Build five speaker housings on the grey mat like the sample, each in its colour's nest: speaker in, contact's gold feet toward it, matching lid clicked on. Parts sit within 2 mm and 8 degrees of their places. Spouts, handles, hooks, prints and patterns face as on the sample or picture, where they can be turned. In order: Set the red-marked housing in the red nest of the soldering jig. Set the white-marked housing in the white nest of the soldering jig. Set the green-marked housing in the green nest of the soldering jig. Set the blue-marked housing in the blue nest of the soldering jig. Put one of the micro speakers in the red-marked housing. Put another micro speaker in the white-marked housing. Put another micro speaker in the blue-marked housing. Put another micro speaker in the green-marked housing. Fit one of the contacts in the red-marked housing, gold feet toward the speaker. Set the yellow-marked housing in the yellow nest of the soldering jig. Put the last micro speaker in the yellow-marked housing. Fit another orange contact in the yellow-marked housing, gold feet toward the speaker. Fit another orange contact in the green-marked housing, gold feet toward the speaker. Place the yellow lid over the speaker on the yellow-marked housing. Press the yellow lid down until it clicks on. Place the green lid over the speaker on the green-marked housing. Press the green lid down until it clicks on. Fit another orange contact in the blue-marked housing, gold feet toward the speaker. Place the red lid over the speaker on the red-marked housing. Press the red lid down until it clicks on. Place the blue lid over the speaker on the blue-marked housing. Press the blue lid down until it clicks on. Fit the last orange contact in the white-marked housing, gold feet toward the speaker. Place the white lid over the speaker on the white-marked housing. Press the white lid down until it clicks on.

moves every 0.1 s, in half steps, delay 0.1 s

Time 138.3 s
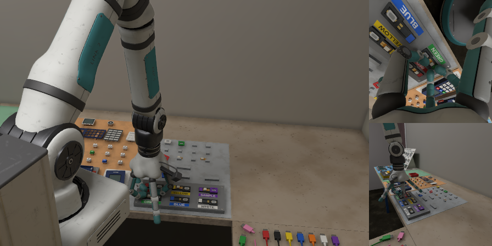C532 R484703472500600500400500506020t500482632i611464630m511514632r489514633l388463630e470544444

R501488539500526500500
R501494572502546501500
R502496596502560501500
R500498607500568500500
R501498610500570500500
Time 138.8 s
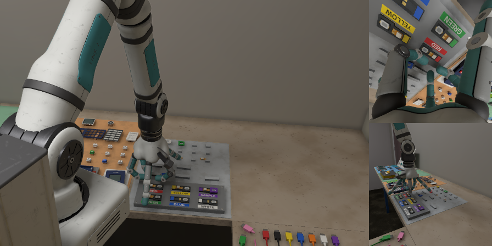C532 R484701490500600500410500543025t500479632i612464630m512517633r488516633l388463630e468545447

R502498608502570501500
R502498608502570501500
R502498608502570501500
R500498607500568500500
R502498608500568500500
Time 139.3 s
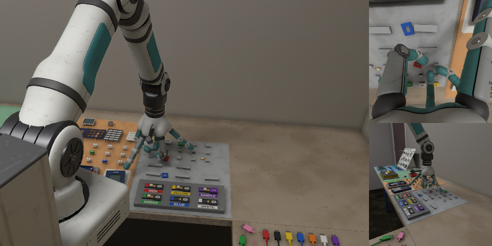C532 R484701520500600500455500589025t500479632i612464630m512517633r488516633l388463630e466557458

R502498604502566501500
R501496579503554499500
R501496550503536499500
R501498524503518499500
hold
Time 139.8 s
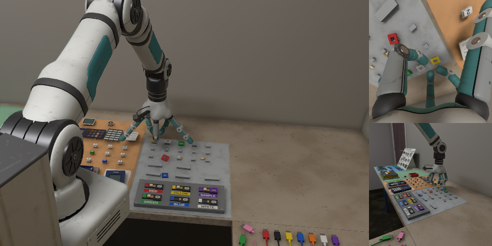C532 R484701542500600500501500600025t500479632i612464630m512517633r488516633l388463630e465570467

R501498498
hold
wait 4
R492508505
R486518510500502500500
R490520508
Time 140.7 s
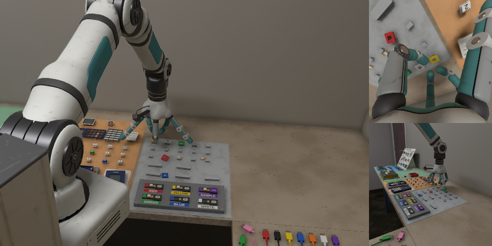C532 R484702543500600500502500600025t500479632i612464630m512517633r488516633l388463630e465572468

R498514503
R501512498
R499508497
R499504497
hold
